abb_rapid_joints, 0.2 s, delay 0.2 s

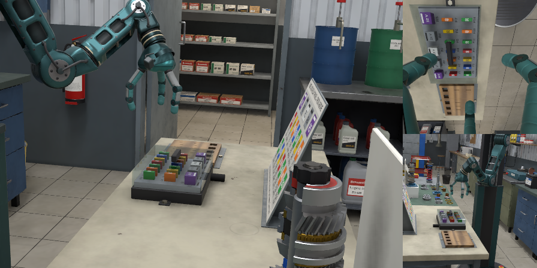R joints 49 20 109 -39 -109 -129, 291 -344 224, 1 1 -100, 51 86 1, 110, tips 0 -64 152, 54 31 152, -55 32 152. Torso joints 812. Base. Camera -987 -620 480, 96 11 -25, 13 -99 5
MoveAbsJ [49.3,20.0,109.1,-39.3,-109.0,-128.8], vmax, fine, tool0;
g_MoveTo 110.2;
Set_thumb [0.0,-63.6,152.0];
Set_index [54.3,31.4,152.3];
Set_middle [-55.3,31.9,152.3];
Set_torso [811.6];
Set_base [0.0,0.0,0.0];

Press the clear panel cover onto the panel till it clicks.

Stop;
